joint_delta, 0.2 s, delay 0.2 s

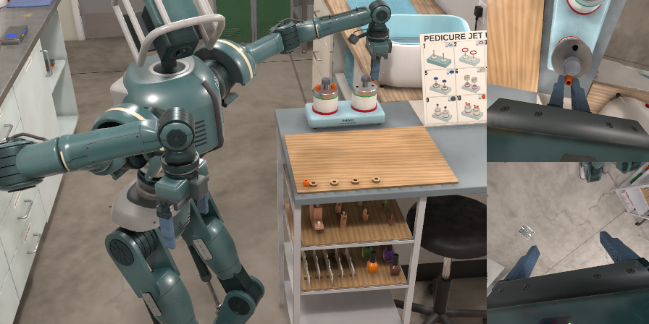R joints 14 112 10 120 -59 100 -148, 299 -376 291, 0 0 -100, 0 100 0, 110. L joints 52 85 -35 58 78 -103 1, 337 698 161, 0 0 -100, -51 86 0, 13. Torso joints 425. Base. Camera 873 -1181 1040, -41 74 -53, 89 46 -4

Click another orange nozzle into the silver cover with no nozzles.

L464508488505531538505487 B500500500
